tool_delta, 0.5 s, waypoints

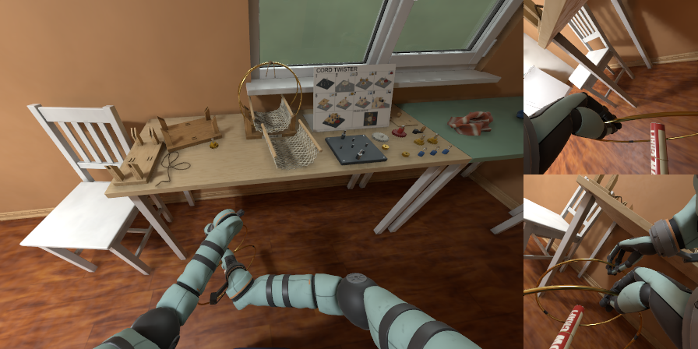R -139 707 250, -28 94 21, -28 -29 92, 0, tips 11 48 99, 17 35 102, 3 37 104. L -177 696 338, 8 100 0, 94 -7 -34, 0, tips 10 -43 102, 18 -40 104, 3 -44 106. Base. Head 0 32. Camera 1283, 0 71 70, 100 0 0

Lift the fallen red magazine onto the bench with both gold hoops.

R501501495t505512493i499491495m502493496 L500501494500500500500t500490496i499505497m501507496 B500500500 E501500
